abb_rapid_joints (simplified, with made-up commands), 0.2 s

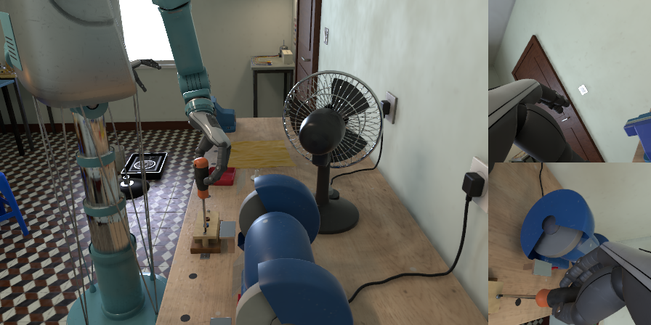R joints 3 100 -74 112 34 -64 125, 58 -628 197, -47 -9 -88, 19 -98 0, 22, tips 14 28 124, 22 63 125, 5 67 125. L joints -33 23 4 109 8 9 27, 365 306 223, 71 -22 -67, -70 -10 -71, 96, tips 15 12 123, 21 -106 124, 4 -106 125. Torso joints 595. Base. Camera -335 -1312 577, 54 74 -41, 80 -60 -2
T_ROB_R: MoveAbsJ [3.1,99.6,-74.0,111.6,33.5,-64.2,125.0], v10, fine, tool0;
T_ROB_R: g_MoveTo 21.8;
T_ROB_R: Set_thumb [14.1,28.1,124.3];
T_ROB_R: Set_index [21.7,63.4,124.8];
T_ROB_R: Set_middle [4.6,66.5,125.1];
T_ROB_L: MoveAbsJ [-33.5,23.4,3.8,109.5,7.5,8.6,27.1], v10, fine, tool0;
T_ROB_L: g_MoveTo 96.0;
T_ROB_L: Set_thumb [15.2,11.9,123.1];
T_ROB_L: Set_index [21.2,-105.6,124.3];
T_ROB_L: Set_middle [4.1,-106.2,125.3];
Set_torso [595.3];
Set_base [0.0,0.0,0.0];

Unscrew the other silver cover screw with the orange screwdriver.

T_ROB_R: MoveAbsJ [-2.0,101.3,-80.6,116.6,4.1,-59.9,129.8], v150, fine, tool0;
T_ROB_R: g_MoveTo 7.1;
T_ROB_R: Set_thumb [17.1,47.8,118.5];
T_ROB_R: Set_index [20.8,51.6,121.0];
T_ROB_R: Set_middle [4.2,58.9,122.3];
T_ROB_L: MoveAbsJ [-33.5,23.3,3.8,109.7,7.4,8.4,27.0], v10, fine, tool0;
Set_base [-0.1,-0.2,0.0];
